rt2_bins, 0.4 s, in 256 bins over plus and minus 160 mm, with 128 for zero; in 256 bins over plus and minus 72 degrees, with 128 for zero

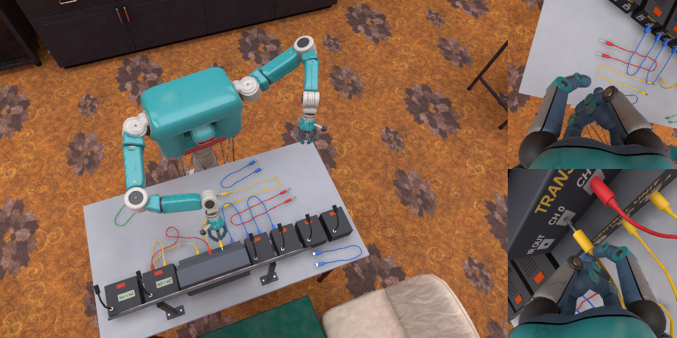R 563 -113 114, 56 -7 -83, -82 10 -56, 0, tips 0 18 96, 10 0 123, 0 -16 68, -4 0 119. L 361 415 293, 38 -17 -91, 82 -38 42, 0, tips 0 -18 96, 12 0 123, 0 16 67, -12 0 123. Base. Camera 1033 -185 1659, -42 21 -88, 42 91 1

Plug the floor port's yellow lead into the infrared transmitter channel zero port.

0 132 128 128 128 128 128 255 128 128 128 128 128 128 128 128 128 128 128 128 128 128 128 128 128 128 255 128 128 128 128 128 128 128 128 128 128 128 128 128 128 128
